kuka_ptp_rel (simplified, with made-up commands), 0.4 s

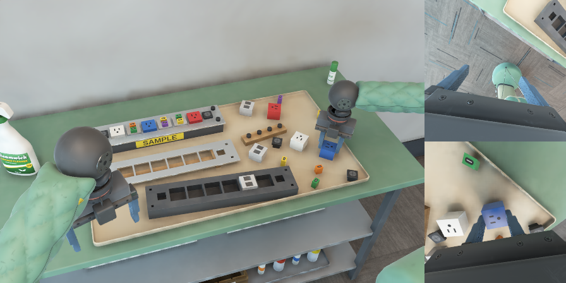R joints 122 71 -122 120 97 -83 103, 637 -416 44, 0 0 -100, -84 -54 0, 44. L joints 118 68 -84 122 -62 111 -120, 544 344 313, 0 0 -100, 0 -100 0, 110. Torso joints 446. Camera 52 432 1004, 59 -40 -70, -55 -83 1

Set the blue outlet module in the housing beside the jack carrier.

R: PTP_REL {A1 2.15, A2 -0.31, A3 0.35, A4 -0.24, A5 1.91, A6 -1.73, A7 -2.11}
R: GRIP(30.9)
